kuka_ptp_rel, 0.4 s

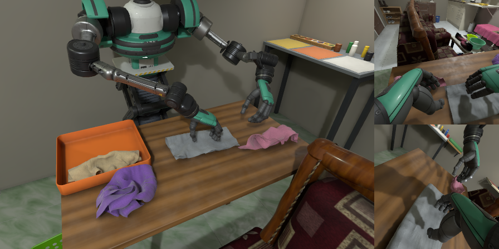R joints 91 21 -96 66 113 -50 -50, 580 25 36, 1 1 -100, 11 99 1, 55, tips 15 12 124, 21 82 125, 4 82 125, -13 82 121, -28 85 109. L joints 49 43 -29 89 69 -66 34, 611 192 100, -12 -58 -81, -99 0 15, 32, tips 15 -23 124, 21 -70 126, 4 -70 125, -13 -70 122, -28 -73 109. Torso joints 199. Base. Camera 1140 -333 541, -73 38 -56, 46 89 1

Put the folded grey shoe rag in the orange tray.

R: PTP_REL {A1 -0.50, A2 -0.03, A3 -0.10, A4 -0.10, A5 -0.14, A6 0.39, A7 -0.25}
R: GRIP(55.1)
L: PTP_REL {A1 0.02, A2 -0.03, A3 -0.02, A4 -0.05, A5 -0.01, A6 0.00, A7 -0.02}
L: GRIP(32.2)
